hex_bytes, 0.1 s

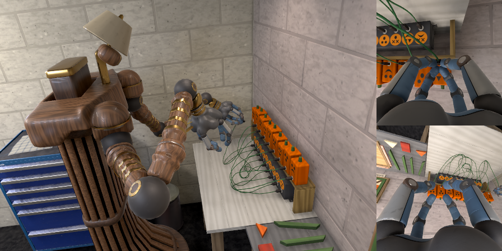R 75 565 949, 41 90 14, 38 -31 87, 35, tips 0 -27 179, 27 0 179, 0 27 178, -27 0 178. L 279 798 1622, 81 58 -8, -34 58 74, 5, tips 0 17 176, 17 -3 177, 2 -8 172, -8 3 172. Base. Camera 986, -5 44 89, 99 10 0

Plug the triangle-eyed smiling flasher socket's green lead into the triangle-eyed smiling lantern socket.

800800800800800800D2E8008008008008008008008008008008008007C37E28607F67EF7F6FFF8007F17F17F17FE7F280180B7F080E7FF7F5800800800
